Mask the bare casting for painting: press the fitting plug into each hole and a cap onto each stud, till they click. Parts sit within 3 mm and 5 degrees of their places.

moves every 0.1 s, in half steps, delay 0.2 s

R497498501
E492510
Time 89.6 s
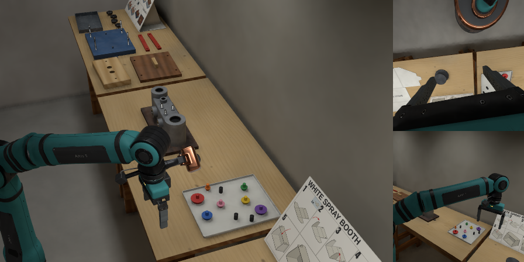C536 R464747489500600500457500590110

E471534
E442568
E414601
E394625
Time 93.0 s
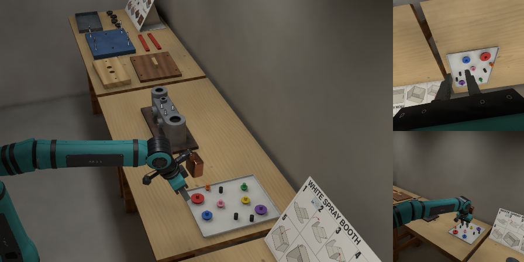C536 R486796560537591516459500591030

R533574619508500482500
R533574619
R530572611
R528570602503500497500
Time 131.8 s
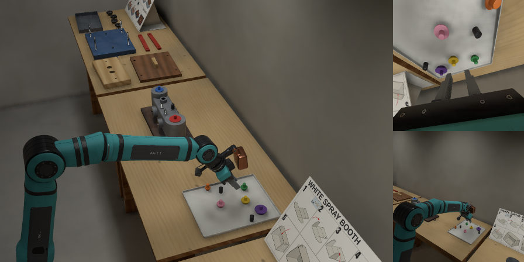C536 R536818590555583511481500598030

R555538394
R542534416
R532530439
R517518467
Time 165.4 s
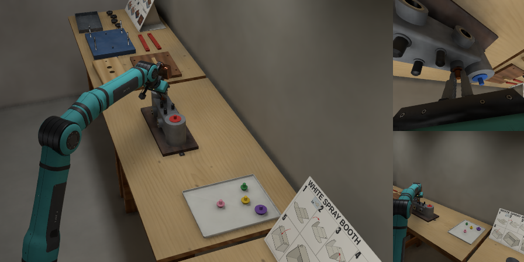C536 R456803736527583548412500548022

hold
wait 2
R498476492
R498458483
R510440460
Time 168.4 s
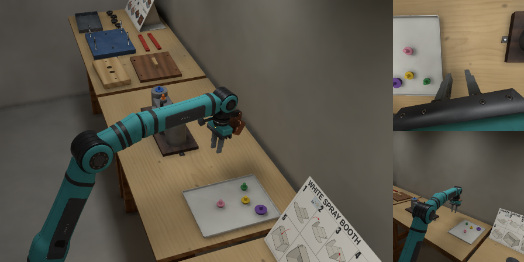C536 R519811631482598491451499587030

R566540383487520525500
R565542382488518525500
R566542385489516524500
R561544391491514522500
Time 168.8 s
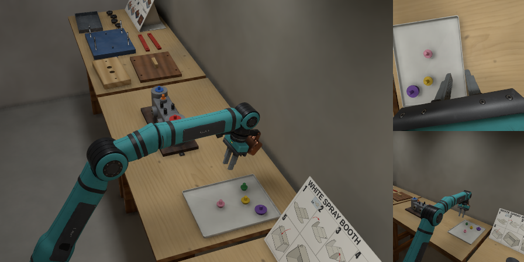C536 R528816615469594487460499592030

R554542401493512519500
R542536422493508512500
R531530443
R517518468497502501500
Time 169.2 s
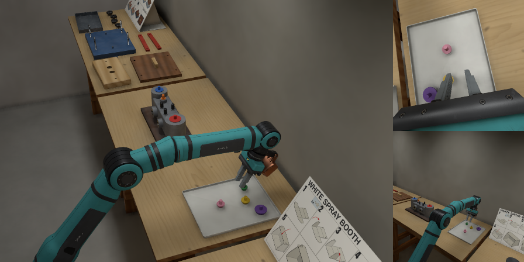C536 R538824598457589486467499594030

hold
hold
hold
hold
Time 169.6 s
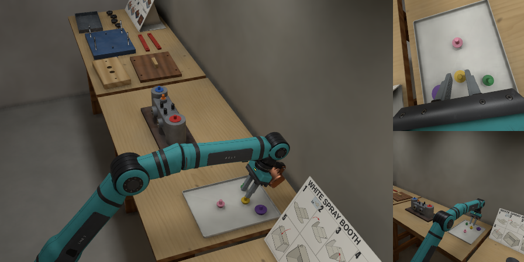C536 R542827592455588485469500595030

hold
hold
R495498503
hold
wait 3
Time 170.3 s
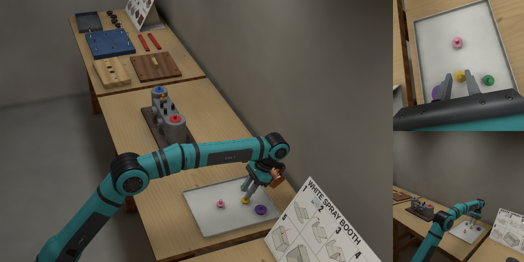C536 R541827593455588485469500595030

R498514499
R498528499
R498536499
R497530501
R497518501
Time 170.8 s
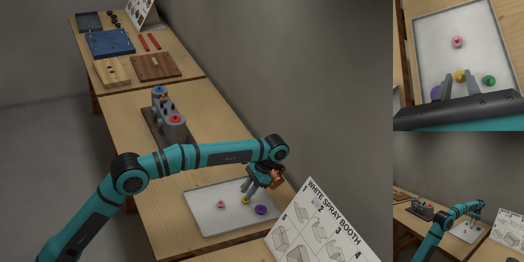C536 R541831593455588485469500595030

hold
hold
hold
R498498499500500500470
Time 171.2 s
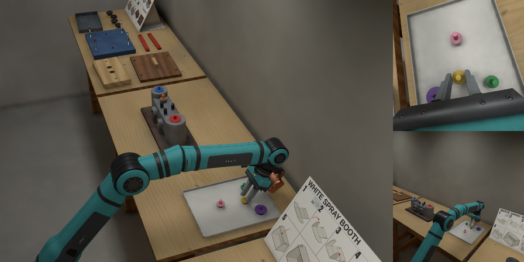C536 R541834593455588485469500595030

hold
hold
hold
hold
hold
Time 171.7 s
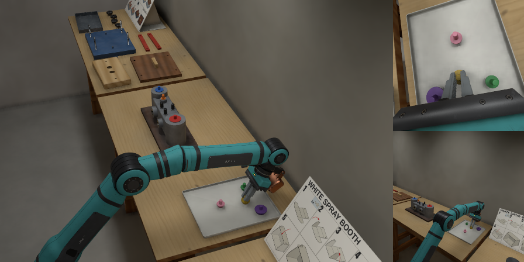C536 R541834593455588485469500595011

R497478501
R492456504
R468436513
R439430526
R408440543
R390452559
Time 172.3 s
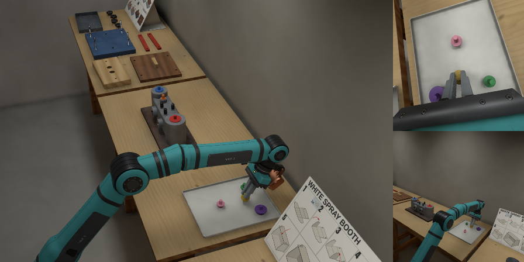C536 R539827593455588485469500595011

R381466568501500498500
R378476575501500496500
R381482578504500487500
R382486581509500478500
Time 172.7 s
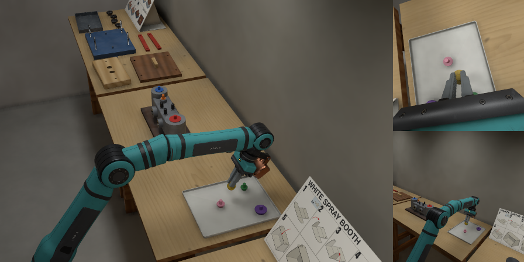C536 R522820603456588485468500595011

R387488585513500468500
R389490585514500465500
R392494588515500461500
R395496591513500460500
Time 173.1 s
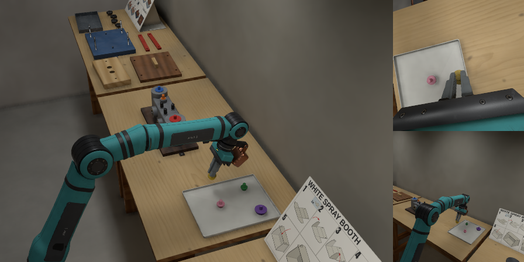C536 R504818616467594488468500595011

R397496594514500458500
R400496597517500457500
R401498600517500455500
R403498600517500455500
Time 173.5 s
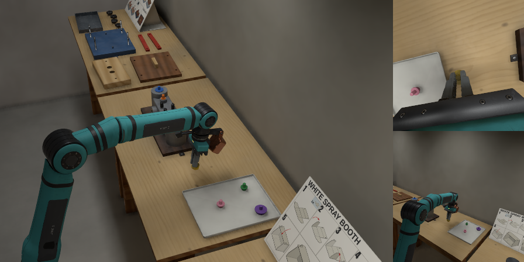C536 R487818631488599495468501595011

R406500603517500455500
R410500605518500453500
R411500607518498453500
R413500610518498453500
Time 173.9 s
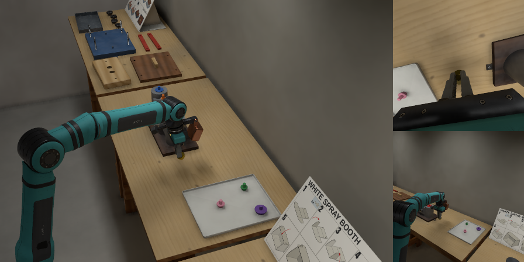C536 R472818647513599504468501595011

R416500613518498453500
R419502614518498453500
R420502617518498453500
R423502620517498455500
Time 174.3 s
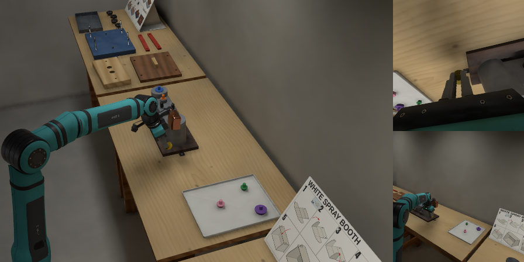C536 R458819665538592512468501595011

R426502623517500455500
R430504624517500457500
R434504625517498457500
R438504629516498459500
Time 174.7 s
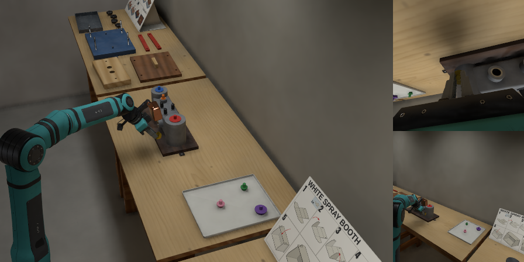C536 R447820684560578520468501595011

R443504631516498459500
R450504633515498463500
R464504629514498467500
R480502620509498474500
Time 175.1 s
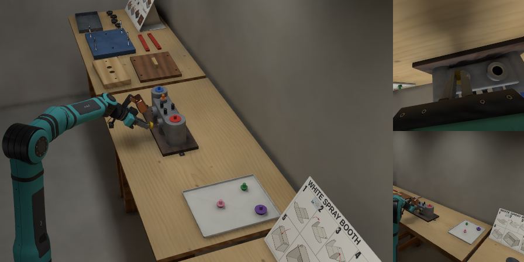C536 R437821705575561525468500595011

R499502595507500481500
R512500568
R515498537
R509496516
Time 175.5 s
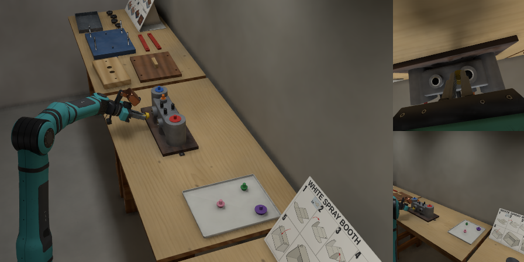C536 R434822724583548528467501595011

hold
hold
R501498498
hold
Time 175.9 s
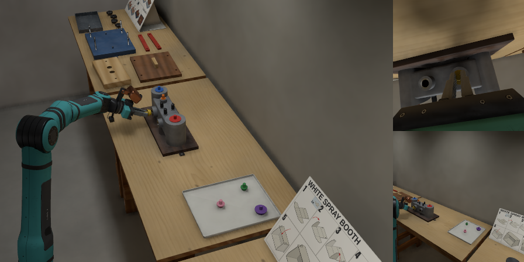C536 R435822727583547529467500595011

hold
hold
R502496494
hold
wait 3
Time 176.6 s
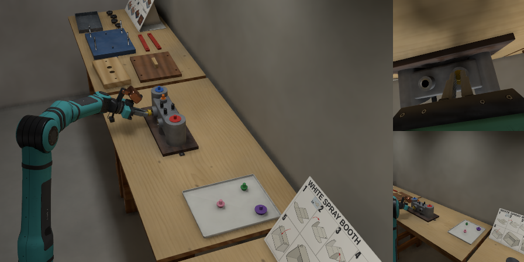C536 R436822727583547529467500595011

R503496499
R508496501
R514496503
R518498504
R520498505
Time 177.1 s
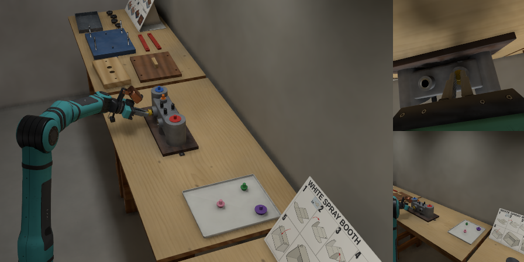C536 R437822727583547529467500595011

R520496505
R518496504
R512496502
hold
